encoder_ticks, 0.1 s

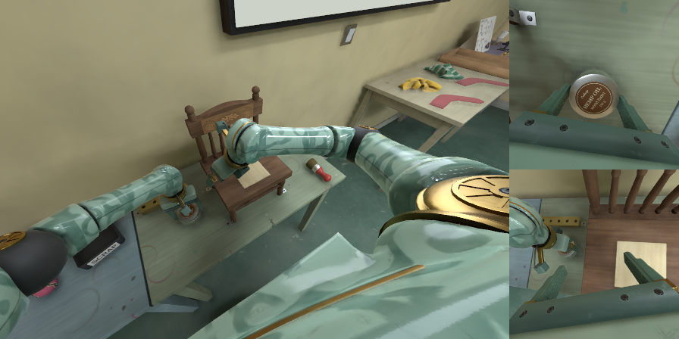R joints 62 42 -66 126 77 -103 -93, 466 -127 243, 47 18 -86, 33 -94 -2, 104. L joints 75 2 -103 52 104 -78 70, 521 31 42, -2 0 -100, 10 100 0, 84. Torso joints 339. Base. Head -31 50. Camera 132 -39 651, 56 -33 -76, -51 -86 0
2752,2530,1296,3483,2920,876,994,104,2897,2074,871,2636,3227,1157,2849,84,339,0,0,2048,1701,2615

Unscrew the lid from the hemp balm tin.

2666,2493,1399,3484,2925,795,975,104,2894,2076,870,2637,3223,1165,2846,74,339,0,0,2048,1701,2615
